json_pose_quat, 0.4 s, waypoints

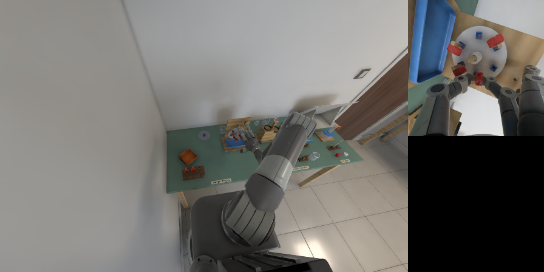R 650 -273 139, 97 12 -21, 17 29 94, 3, tips 0 -17 174, 30 108 170, 0 9 176, -30 108 170. Base. Camera 15 145 999, 61 -9 -79, -14 -99 0
{"arm": {"position": [0.650, -0.273, 0.139], "rotation": [0.475, 0.431, 0.649, 0.409], "gripper": 0.003, "thumb": [0.000, -0.017, 0.174], "index": [0.030, 0.108, 0.170], "middle": [0.000, 0.009, 0.176], "ring": [-0.030, 0.108, 0.170]}, "base": [0.000, 0.000, 0.000]}

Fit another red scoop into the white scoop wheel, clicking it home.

{"arm": {"position": [0.646, -0.273, 0.138], "rotation": [0.476, 0.430, 0.649, 0.409], "gripper": 0.000, "thumb": [0.000, 0.007, 0.163], "middle": [0.000, -0.025, 0.157]}}
